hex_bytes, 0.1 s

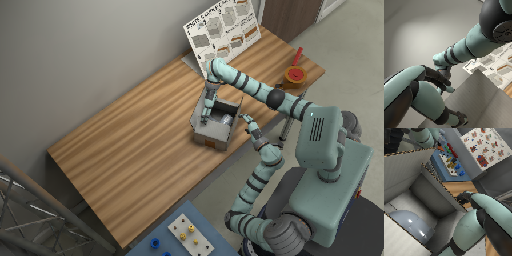R 34 1285 812, 0 100 0, -39 0 -92, 81, tips 13 -31 89, 18 110 89, 3 111 91. L 175 1250 726, -40 61 68, 32 79 -52, 56, tips 12 -5 105, 18 -73 106, 4 -74 105. Base. Camera 1419, -3 87 49, 100 4 0

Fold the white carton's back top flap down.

8077F989F80080080000080080080080080080080080080080485E86A8257997B34F0800800800800800800800800800800800800
